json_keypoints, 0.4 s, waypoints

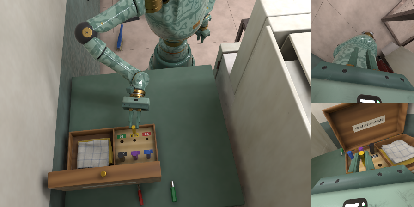R 321 -649 997, 57 -78 -26, -80 -59 0, 17. L 39 256 566, -1 0 -100, 99 -16 -1, 24. Base. Camera 751 -957 2086, -35 36 -87, 74 67 -2
{"right": {"points": [252.1, -556.1, 1028.5, 335.8, -638.3, 997.4, 306.3, -660.1, 997.2]}, "left": {"points": [39.3, 255.2, 686.2, 60.3, 252.2, 566.1, 17.0, 259.2, 566.4]}, "base": [0.0, 0.0, 0.000]}

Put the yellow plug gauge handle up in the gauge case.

{"right": {"points": [255.3, -558.2, 1005.3, 332.3, -645.3, 973.7, 316.2, -657.2, 973.6]}, "left": {"points": [38.9, 255.2, 686.1, 60.2, 252.2, 566.0, 16.9, 259.1, 566.2]}, "base": [0.0, 0.1, 0.000]}
